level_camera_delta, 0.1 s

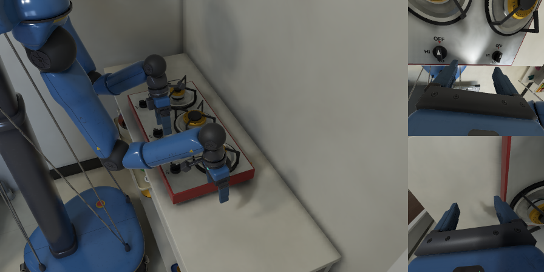R 73 860 680, 12 99 -2, -40 6 91, 80. L -115 822 927, 11 96 -24, 36 -26 -90, 80. Base. Camera 1007, 2 68 73, 100 -4 0

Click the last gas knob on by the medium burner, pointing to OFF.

done
